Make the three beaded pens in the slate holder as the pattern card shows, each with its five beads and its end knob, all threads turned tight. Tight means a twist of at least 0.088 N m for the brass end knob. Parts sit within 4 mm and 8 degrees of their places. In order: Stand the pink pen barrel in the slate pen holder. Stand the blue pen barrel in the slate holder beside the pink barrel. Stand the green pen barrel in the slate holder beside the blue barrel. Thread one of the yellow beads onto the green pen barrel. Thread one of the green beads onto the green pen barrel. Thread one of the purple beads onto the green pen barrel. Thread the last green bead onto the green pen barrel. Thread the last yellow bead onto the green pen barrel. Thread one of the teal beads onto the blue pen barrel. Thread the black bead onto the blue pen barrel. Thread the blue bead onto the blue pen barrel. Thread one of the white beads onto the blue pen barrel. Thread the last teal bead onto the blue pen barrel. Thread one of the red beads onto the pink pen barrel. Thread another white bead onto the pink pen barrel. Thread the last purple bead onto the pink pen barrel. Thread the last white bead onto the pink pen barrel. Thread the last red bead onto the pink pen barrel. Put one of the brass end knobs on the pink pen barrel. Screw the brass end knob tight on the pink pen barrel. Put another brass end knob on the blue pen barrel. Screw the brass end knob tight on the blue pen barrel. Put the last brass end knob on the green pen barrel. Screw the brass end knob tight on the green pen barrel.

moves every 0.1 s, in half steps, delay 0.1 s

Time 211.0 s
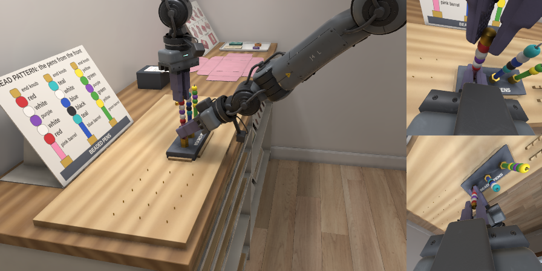C525 R478582481500600500572500570013e484467540 L476605482421553531536500593010e573518422

R500500500500592500500
R500500500500598500500
R500500500500600500500
R500500500500602500500
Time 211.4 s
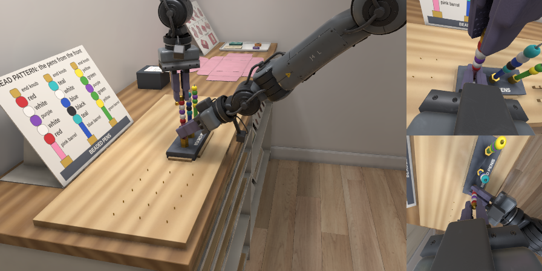C525 R478582481500600500600500508013e487474544 L476605482421553531536500593010e573518422

R500500500498602500500
R500500498498600500500
R500500500500600500500
R500500498500602500500
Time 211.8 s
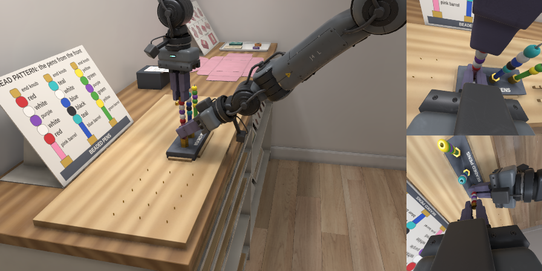C525 R478582481500600500576500435013e491482547 L476605482421553531536500593010e573518422

R500500500500602500500
R500500500500600500500
R500500500500600500500
R500500500500602500500e508510501
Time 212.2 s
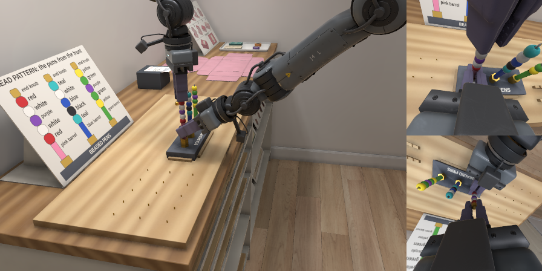C525 R478582481500600500508500400013e495489549 L476605482421553531537500593010e573518421

R500500500500602500500e494492499
R500500498500600500500e498498498
R500500498500600500500e500500498
R500500500500602500500e498498500
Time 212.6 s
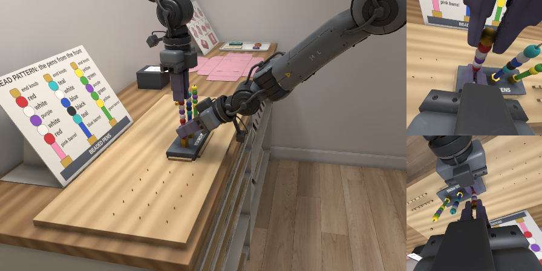C525 R479582481500600500436500423013e495488548 L476605482421553531537500593010e573518421

R500500500500602500500e500502500
R502500500500602500500e500500500
R500500500500602500500e502502500
R500500500500602500500e500500498
